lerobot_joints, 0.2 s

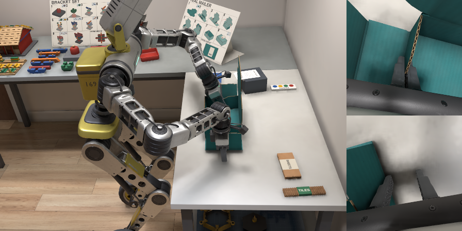R joints 74 52 -87 102 77 -78 52, 454 -232 19, 7 4 -100, -3 -100 -4, 45. L joints 72 35 -91 111 46 -79 81, 467 103 19, 44 0 -90, 0 -100 1, 2. Torso joints 317. Base. Camera 422 -1373 1017, -11 81 -58, 99 8 -8
{"right_j1.pos": 74.3, "right_j2.pos": 52.2, "right_j3.pos": -87.3, "right_j4.pos": 101.6, "right_j5.pos": 76.8, "right_j6.pos": -78.2, "right_j7.pos": 51.8, "right_grip.pos": 41, "left_j1.pos": 71.7, "left_j2.pos": 35.2, "left_j3.pos": -91.2, "left_j4.pos": 110.8, "left_j5.pos": 45.9, "left_j6.pos": -79.0, "left_j7.pos": 80.8, "left_grip.pos": 2, "t1.pos": 317.4, "forward.pos": 0.0, "left.pos": 0.0, "turn_left.pos": 0.0}

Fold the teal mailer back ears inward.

{"right_j1.pos": 72.9, "right_j2.pos": 56.1, "right_j3.pos": -83.4, "right_j4.pos": 102.0, "right_j5.pos": 83.5, "right_j6.pos": -73.5, "right_j7.pos": 46.4, "right_grip.pos": 41, "left_j1.pos": 71.2, "left_j2.pos": 35.3, "left_j3.pos": -91.6, "left_j4.pos": 110.5, "left_j5.pos": 45.3, "left_j6.pos": -78.6, "left_j7.pos": 81.4, "left_grip.pos": 0, "t1.pos": 317.0, "forward.pos": 0.0, "left.pos": 0.0, "turn_left.pos": 0.0}
